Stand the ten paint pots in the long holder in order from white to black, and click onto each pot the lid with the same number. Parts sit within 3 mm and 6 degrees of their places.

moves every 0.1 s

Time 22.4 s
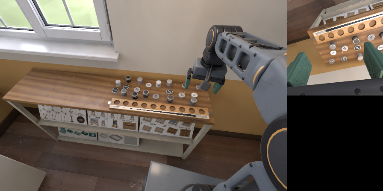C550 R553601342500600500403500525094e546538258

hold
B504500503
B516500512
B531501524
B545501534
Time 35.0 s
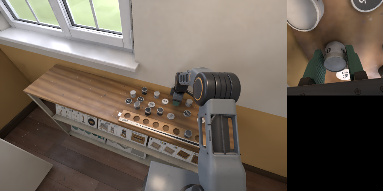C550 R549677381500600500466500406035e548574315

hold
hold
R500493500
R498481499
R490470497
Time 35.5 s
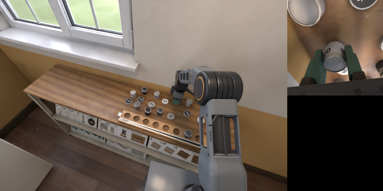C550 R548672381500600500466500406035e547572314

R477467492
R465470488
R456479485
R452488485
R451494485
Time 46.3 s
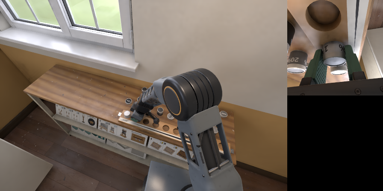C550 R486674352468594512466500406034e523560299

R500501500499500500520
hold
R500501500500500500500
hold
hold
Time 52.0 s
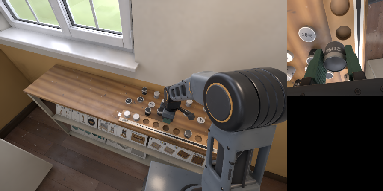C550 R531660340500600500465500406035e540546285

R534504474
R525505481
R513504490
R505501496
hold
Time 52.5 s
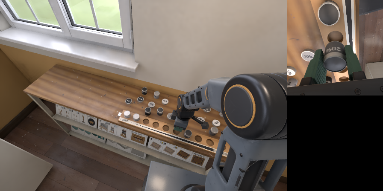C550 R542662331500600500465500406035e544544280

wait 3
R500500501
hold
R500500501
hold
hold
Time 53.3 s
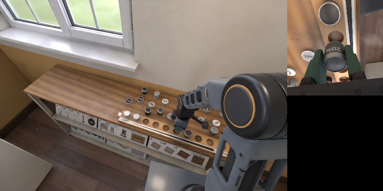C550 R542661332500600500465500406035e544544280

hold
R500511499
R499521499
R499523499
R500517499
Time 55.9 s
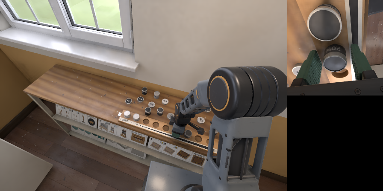C551 R542674331500600500465500406054e544549291

R489476517
R480483533
R475491542
R474496543
R473499543
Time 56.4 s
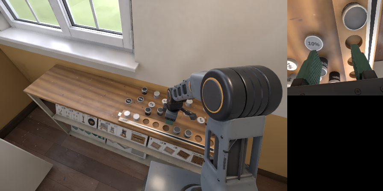C550 R532666347500600500465500406054e540551293

R474501543
R479504535
R484506525
R491504513
hold
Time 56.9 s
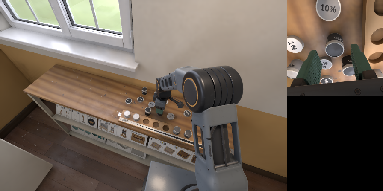C550 R522668363500600500465500406054e535560303

hold
hold
hold
R501509500
R501518500
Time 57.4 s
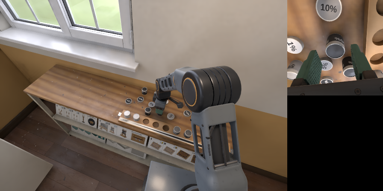C550 R522670363500600500465500406054e535560303

R501519501
R500515500
R500510500
R500508499
R500504500
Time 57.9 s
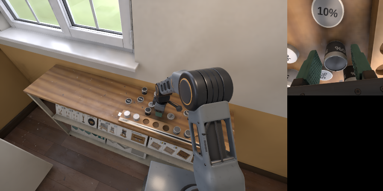C550 R522676363500600500465500406054e534564307

hold
hold
R500500500500500500470
hold
hold
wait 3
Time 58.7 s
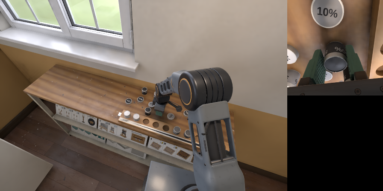C550 R522677363500600500465500406036e534564307

hold
hold
R501498500
R502486499
R505474496
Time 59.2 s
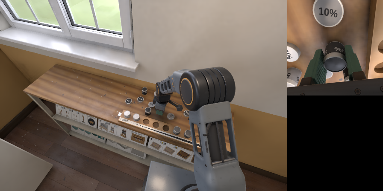C551 R523673363500600500465500406035e535563306

R515466487
R526467477
R535475469
R539485465
R542492463
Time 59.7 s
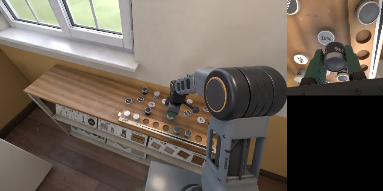C550 R538660349500600501465501406035e542550292

R542496462
R542499462
R542500462
R542501463
R541502464
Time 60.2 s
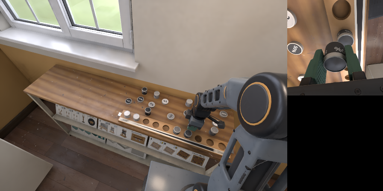C550 R560660330499600501465500406035e550544279

R535504469
R526505477
R514504488
R505502496
hold
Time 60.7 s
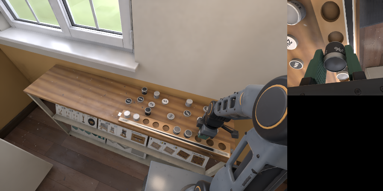C550 R569661322500600500465500406035e554542275

hold
R500510500
R499520499
R499523499
R500518500
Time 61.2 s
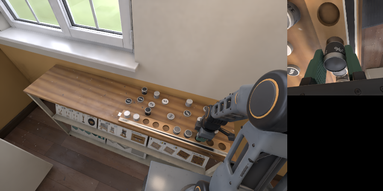C550 R569669321500600500465500406035e556545281

R500513500
R500510500
R500508500
R500508500
R500507500
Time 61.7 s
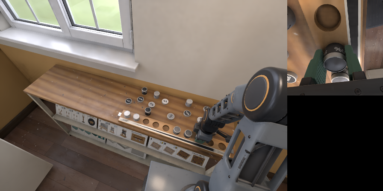C550 R569674321500600500465500406035e558548286

R500506500
R500504500
hold
R500500500
hold
R500500500500500500519
hold
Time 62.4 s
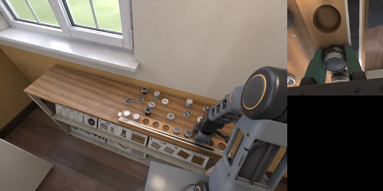C550 R569675321500600500465500406035e558549287

hold
hold
hold
hold
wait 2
R499488501500498500500
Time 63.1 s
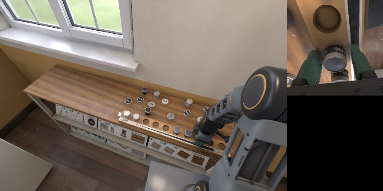C550 R569675321500600500465500406054e558549287

R496476503500496500500
R486476509500490500500
R475486515499484500500
R469493520499481500500
R468496521500480500500
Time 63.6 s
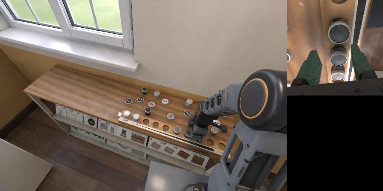C550 R560667327501600500485500401054e552545282

R467498521500480501500
R467499521500480501500
R467499522500480500500
R468500521500481500500
R468500521500481501500
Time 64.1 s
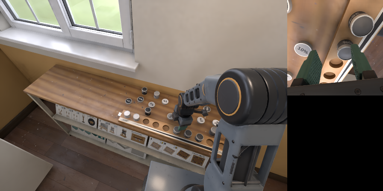C550 R543666338501600499521499402054e545548288

R468500521501480501500
R468500521501480500500
R467500521500480500500
R468500521500481501500
R468499521500481501500
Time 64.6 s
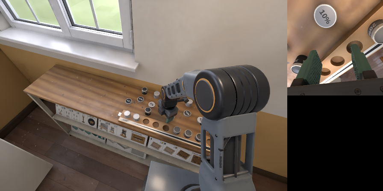C550 R526666349500600500555500416054e537552294

R468500520500481500500
R467501521500480500500
R468502521500480501500
R469502520500481501500
R475503516501484500500
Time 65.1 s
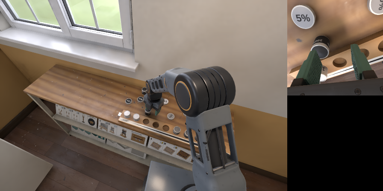C550 R509666360500600499580500441054e529559301

R481504512501488500500
R490503507
R497501502500498500500
R500500500
hold
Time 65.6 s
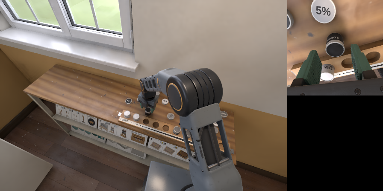C550 R504668363501600500587499450054e526562303

R500502500
R501509500
R500517500
R500519500
R500515500
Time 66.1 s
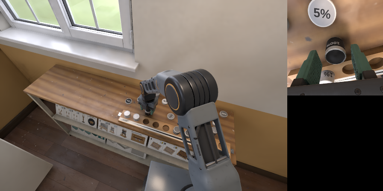C550 R504673363501600500587500450054e525565305

R500510500
R500507501
R500504500
hold
hold
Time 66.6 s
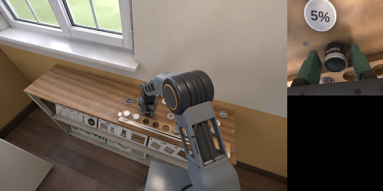C550 R504677363500600500587500450054e525567307

R500500500
R500500500500500501470
hold
hold
hold
hold
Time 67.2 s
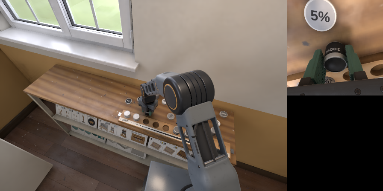C550 R504677363500600500587500450035e525567307

hold
R500498500500501500500
R502487499500504500500
R506474497500507500500
R517467491500512500500
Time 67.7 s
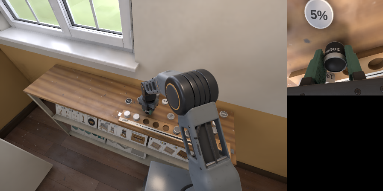C550 R505671363500600500584501445035e526564304

R529467484500517500500
R539475478499519500500
R544484475499519500500
R547493474499519499500
R548497473500519499500
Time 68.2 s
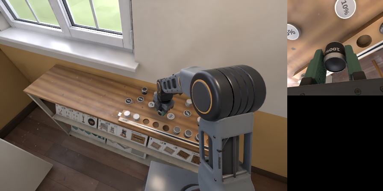C550 R524660352499600500562501422035e537551292

R548499473500519499500
R548500473500519500500
R548500473499519500500
R548500473499520500500
R548500473500520499500
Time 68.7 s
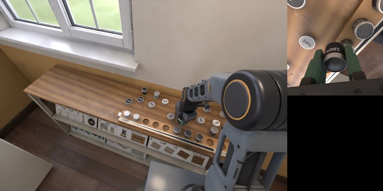C550 R549660338499600500531500405035e547545283

R548500473500519499500
R548500473499519499500
R548500474499519499500
R548500474500519499500
R549500473500519500500
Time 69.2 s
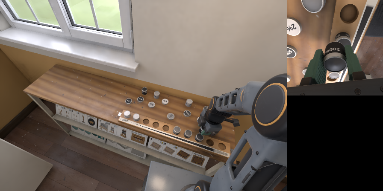C550 R574660324500600500497500400035e556543276

R549501472500520500500
R547502474499519499500
R539504479499515499500
R529505484499511499500
R516504491500507499500
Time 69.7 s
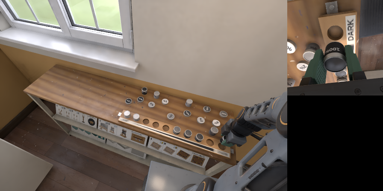C550 R595661312499600500468500405035e564543272

R506502497
hold
hold
R500510501
R500520501
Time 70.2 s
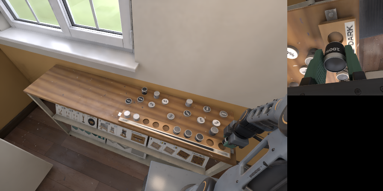C550 R596663312500600500465500406035e566544274

R500523501
R500518500
R499513500
R500510500
R500508500
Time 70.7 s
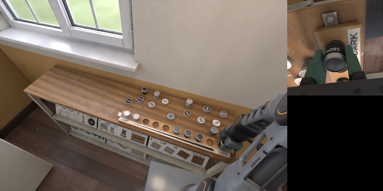C550 R596672312500600500465500406035e570548280

R500507500
R500508500
R500507500
R500504500
hold
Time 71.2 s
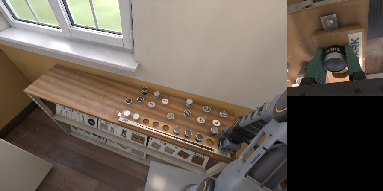C550 R596675312500600500465500406035e572550282

hold
R500500500500500500519
hold
hold
hold
hold
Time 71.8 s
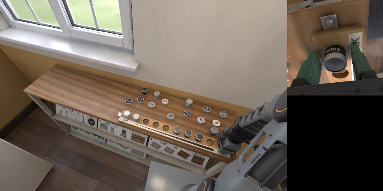C550 R596675312500600500465500406054e572550282

hold
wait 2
R499487501
R496476504500502501500
R483475515500507502500
R469483528501512502500
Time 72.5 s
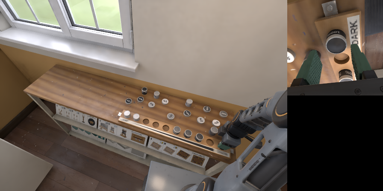C550 R592667316499600500459500409054e567546278

R461491536501514502500
R459495538502514503500
R459498538502514503500
R459499538502515503500
R459500537502515503500
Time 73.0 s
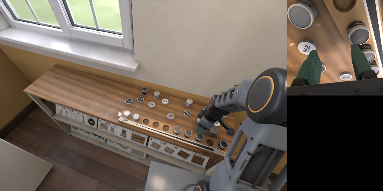C550 R571665335495600504437500422054e558547284

R459500538502514503500
R459500538502514503500
R459500539503515502500
R459500538503515502500
R459500538503514502500
